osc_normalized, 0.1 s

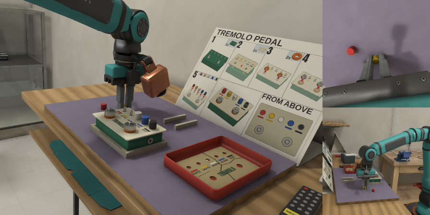R 679 304 32, 0 0 -100, 99 14 0, 15. Camera 354 -377 312, 52 78 -34, 85 -52 11

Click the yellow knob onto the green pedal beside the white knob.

[0.000, 0.004, 0.034, 0.000, 0.000, 0.000, 1.00]
